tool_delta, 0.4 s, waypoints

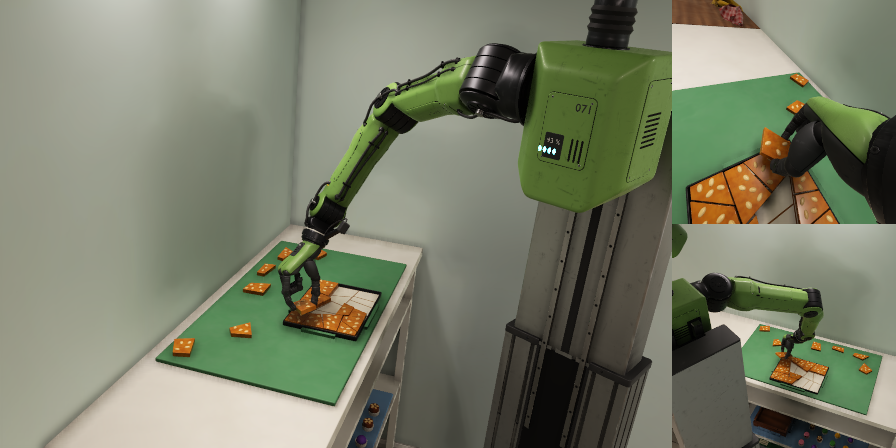R -27 700 1311, 23 94 -24, -90 11 -43, 22, tips 16 21 124, 15 71 125, 6 43 68, -10 41 60. Base. Camera 1618, 3 36 93, 100 -7 0

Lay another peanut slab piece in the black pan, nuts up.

R475380503490497448485t500505499i501496500m500500500r500500500 B500500500
